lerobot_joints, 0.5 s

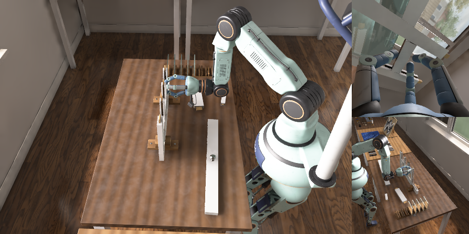R joints 44 51 125 -45 -95 2, 493 -253 197, 100 3 4, -4 1 100, 25, tips 0 -38 146, 12 6 147, -10 5 146. Torso joints 303. Base. Camera 414 805 1097, 2 -69 -72, -100 -3 0
{"j1.pos": 43.6, "j2.pos": 51.0, "j3.pos": 124.9, "j4.pos": -44.9, "j5.pos": -95.0, "j6.pos": 2.0, "grip.pos": 18, "thumb_x.pos": 0.0, "thumb_y.pos": -37.7, "thumb_z.pos": 146.1, "index_x.pos": 12.1, "index_y.pos": 6.4, "index_z.pos": 147.2, "middle_x.pos": -9.6, "middle_y.pos": 5.0, "middle_z.pos": 145.8, "t1.pos": 302.8, "forward.pos": 0.0, "left.pos": 0.0, "turn_left.pos": 0.0}

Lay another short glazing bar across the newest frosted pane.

{"j1.pos": 43.6, "j2.pos": 51.0, "j3.pos": 124.9, "j4.pos": -44.9, "j5.pos": -95.1, "j6.pos": 2.0, "grip.pos": 16, "thumb_x.pos": 0.0, "thumb_y.pos": -37.1, "thumb_z.pos": 149.8, "index_x.pos": 8.5, "index_y.pos": 4.9, "index_z.pos": 146.3, "middle_x.pos": -8.4, "middle_y.pos": 4.6, "middle_z.pos": 146.7, "t1.pos": 302.9, "forward.pos": 0.0, "left.pos": 0.0, "turn_left.pos": 0.0}
